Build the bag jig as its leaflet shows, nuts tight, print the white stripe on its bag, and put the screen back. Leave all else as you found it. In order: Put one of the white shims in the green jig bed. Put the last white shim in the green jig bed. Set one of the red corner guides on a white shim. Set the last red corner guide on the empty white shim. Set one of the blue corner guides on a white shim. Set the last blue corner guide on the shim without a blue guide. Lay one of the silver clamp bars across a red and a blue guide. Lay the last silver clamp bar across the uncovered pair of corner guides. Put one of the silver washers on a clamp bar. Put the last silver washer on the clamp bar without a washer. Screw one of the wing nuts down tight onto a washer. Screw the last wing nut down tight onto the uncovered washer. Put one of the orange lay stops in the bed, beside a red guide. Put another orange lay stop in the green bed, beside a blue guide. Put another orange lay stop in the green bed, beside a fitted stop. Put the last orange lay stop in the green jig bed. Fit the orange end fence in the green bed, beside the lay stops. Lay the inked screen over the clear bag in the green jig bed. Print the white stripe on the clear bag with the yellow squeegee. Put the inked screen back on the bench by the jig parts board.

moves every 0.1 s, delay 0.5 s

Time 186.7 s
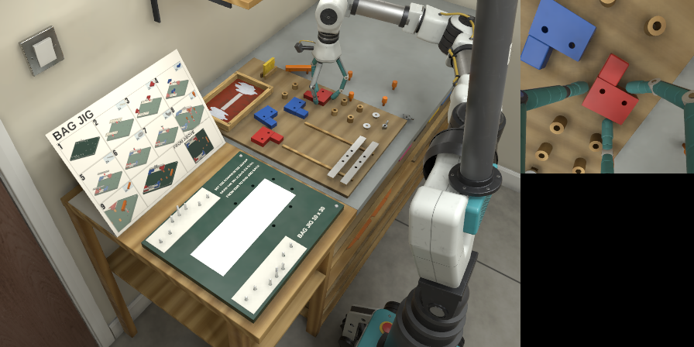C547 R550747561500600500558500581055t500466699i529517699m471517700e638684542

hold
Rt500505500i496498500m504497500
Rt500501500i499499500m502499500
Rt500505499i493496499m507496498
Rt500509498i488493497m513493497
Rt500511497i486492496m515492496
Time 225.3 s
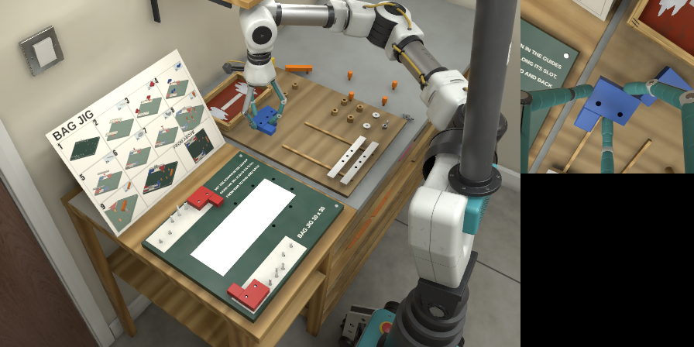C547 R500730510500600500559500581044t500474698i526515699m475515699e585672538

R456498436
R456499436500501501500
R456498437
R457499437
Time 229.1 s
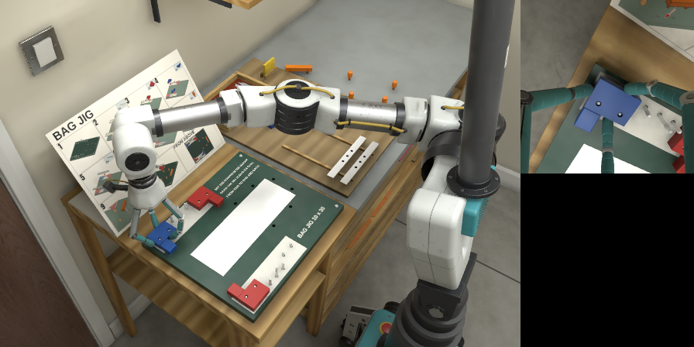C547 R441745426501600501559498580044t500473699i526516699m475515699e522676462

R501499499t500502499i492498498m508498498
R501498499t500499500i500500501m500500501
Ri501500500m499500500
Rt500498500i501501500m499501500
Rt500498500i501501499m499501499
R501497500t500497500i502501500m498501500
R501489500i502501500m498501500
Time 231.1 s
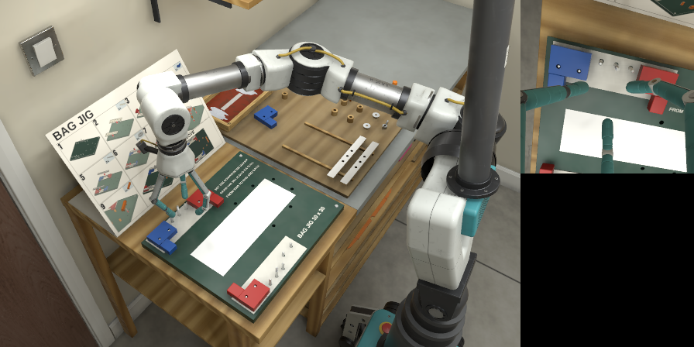C547 R462731441500600501586499551054t500467699i529517699m471517699e534668493

R546500563500539499500
R540500567500539499500
R532499571500540499500
R525499574500539499500e554502528
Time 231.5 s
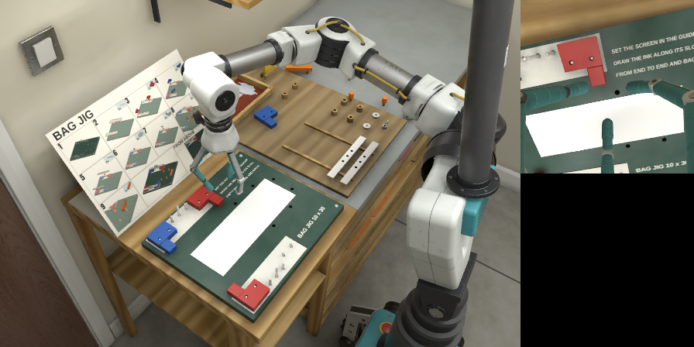C547 R484731458500600501600500509054t500467699i529517699m471517699e551668516

R517499576500538500500
R512498578501537500500
R508498578501536500500
R506499579501536500500
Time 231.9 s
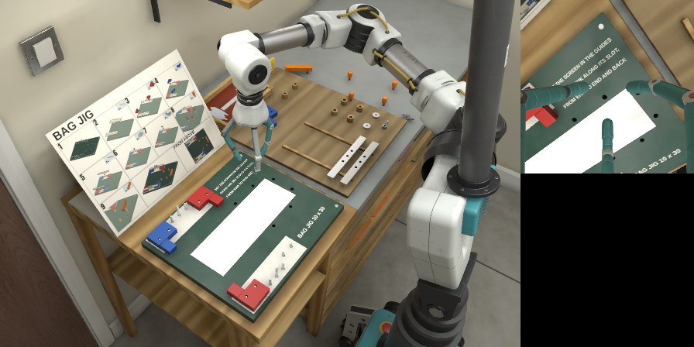C547 R499732482500600500593500462054t500467699i529517699m471517699e572669531

R505499578501535500500
R505500575501534500500
R504505559501527500500
R503512539501519500500
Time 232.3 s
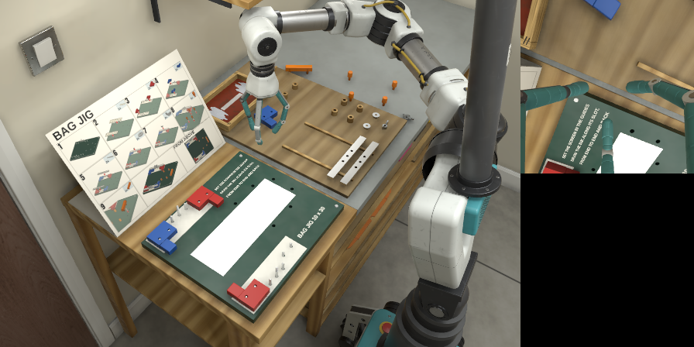C547 R504731505500600500571500429054t500467699i529517699m471517699e584669537

R502511519
R500506506
hold
R500499498
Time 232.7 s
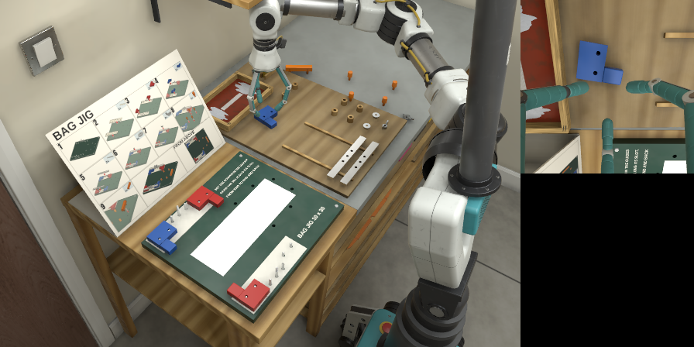C547 R506732535500600500532499405054t500467699i529517699m471517699e594671540

R500499498500500500500
hold
hold
R500503499
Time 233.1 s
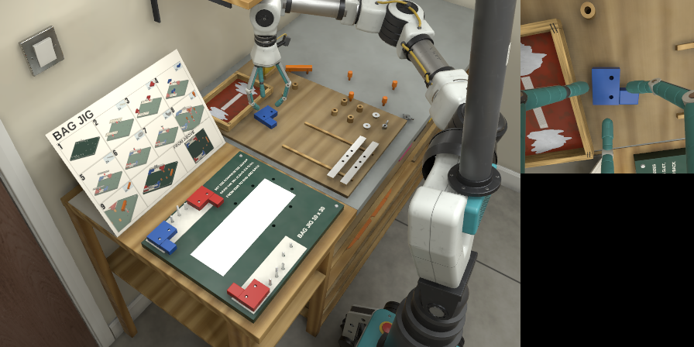C547 R506735540500600500524500403054t500467699i529517699m471517699e595673540

R499510499
R499516499
R499519499
R499518498500501501500e501506501
R500516498
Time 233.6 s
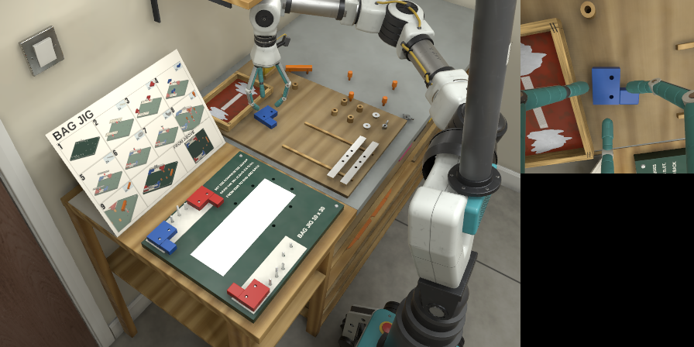C547 R506735540500600500524500403054t500467699i529517699m471517699e594673541

R500513498
R501510499500500500500
R501507499
hold
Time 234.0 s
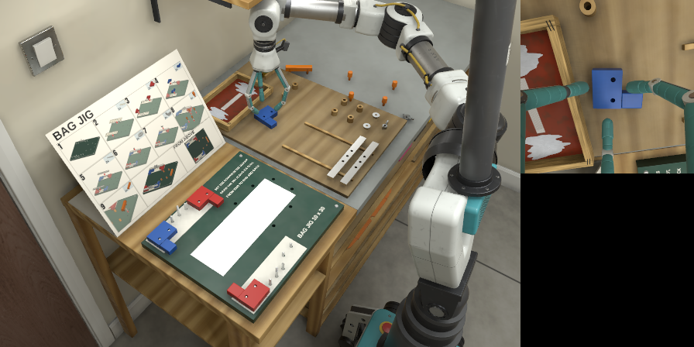C547 R505740540500600500524500403054t500467699i529517699m471517699e594675541

hold
hold
hold
hold
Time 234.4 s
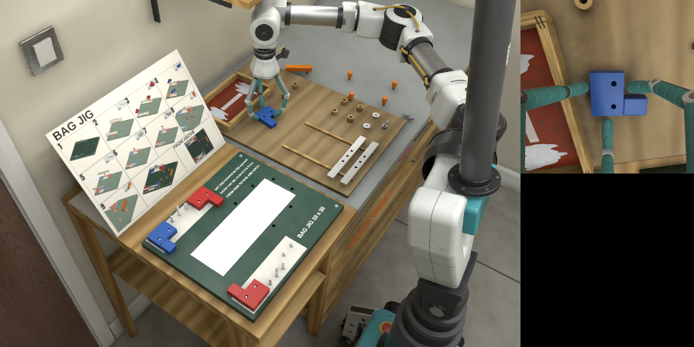C547 R505746540500600500523500403054t500467699i529517699m471517699e595676541

R500498498
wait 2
R500498498t500503500i497498500m503498500
Rt500504500i496498500
Ri496498500m503498500
Rt500499500i501500500m503498500
Rt500500501i500499500m500499500
Rt500505499i494496499m505497499
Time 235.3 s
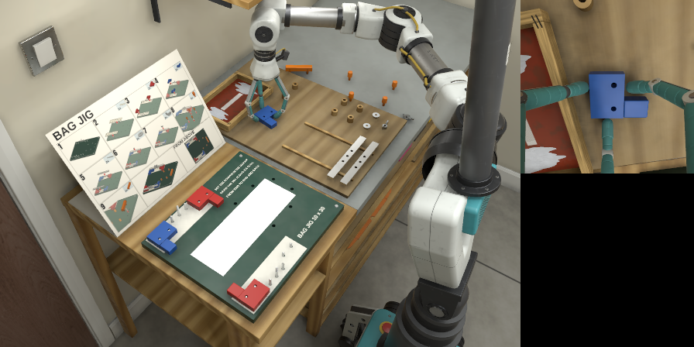C547 R505747540500600500524500403053t500467699i529517699m471517699e595676541

Rt500510498i488493497m510494497
Rt500511497i485492496m513492496
R500496498
R500488498i487491496
R500479498m512494497
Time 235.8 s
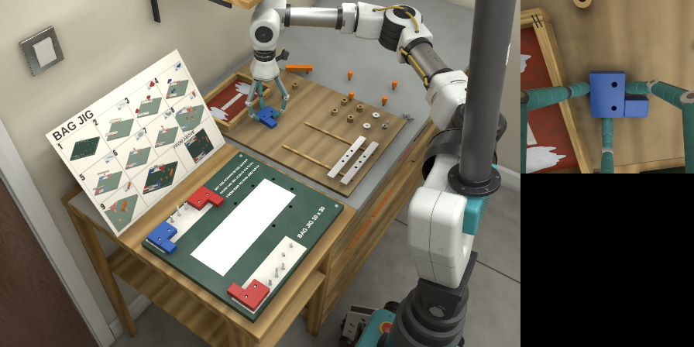C547 R505747540500600500524500403049t500469700i528516699m474515699e595676541

R500472499
R501469498500499500500
R501467495500496500500
R502468485500489500500
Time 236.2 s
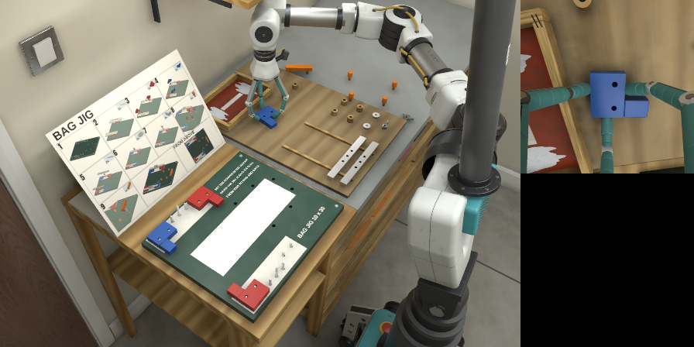C547 R505747540500600500524500403045t500471699i525516699m475514698e595676541

R503475467501476500500
R505485451501464500500
R506493441500457500500
R507497438500454500500
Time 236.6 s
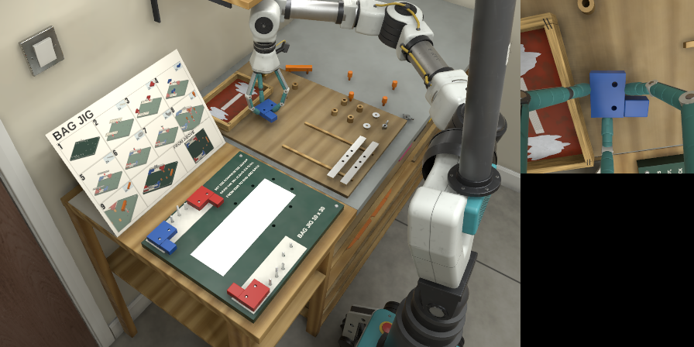C547 R505739540500600500524500403045t500471699i525515699m476514698e594674541

R508499438500454499500e493499498
R507499438500453499500e489499497
R507498438500454499500e486499496
R507498438499453500500i488490496e484500495
